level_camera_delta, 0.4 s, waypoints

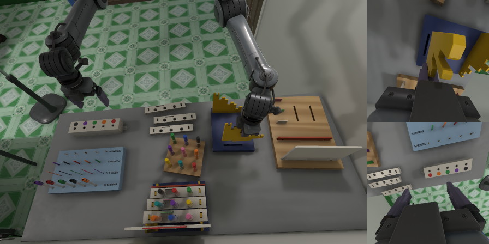R -407 584 411, 0 100 0, -100 0 -3, 94. L 177 714 319, 0 100 1, -3 -1 100, 6. Base. Camera 838, -9 88 47, 100 10 0

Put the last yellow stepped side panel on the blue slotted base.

R500500500500500500500 L466512486500507500494 B500500500
